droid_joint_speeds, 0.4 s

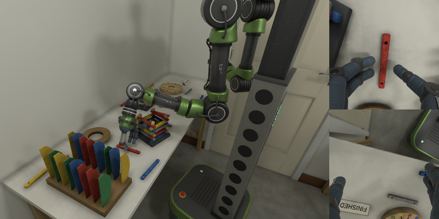R joints 37 -12 129 -13 -79 -161, 345 -450 903, 0 0 -100, -54 84 0, 126, tips 0 -75 145, 12 75 147, -12 74 147. L joints 33 -14 117 -38 -90 -111, 301 448 822, 0 0 -100, -29 96 0, 30, tips 0 24 145, 12 -23 146, -12 -23 147. Torso joints 635. Base. Camera -204 877 1381, 52 -70 -50, -78 -62 5

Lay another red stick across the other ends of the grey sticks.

[0.00, 0.00, 0.00, 0.00, 0.00, 0.00, 0.00, 0.000, 0.000, 0.000, 0.000, 0.000, 0.000, 0.000, 0.000, 0.000, 0.01, 0.00, -0.14, 0.02, 0.11, 0.11, 0.80, 0.000, -0.008, 0.000, 0.000, 0.008, 0.000, 0.000, 0.010, 0.000, 0.000, 0.000, 0.000, 0.000]
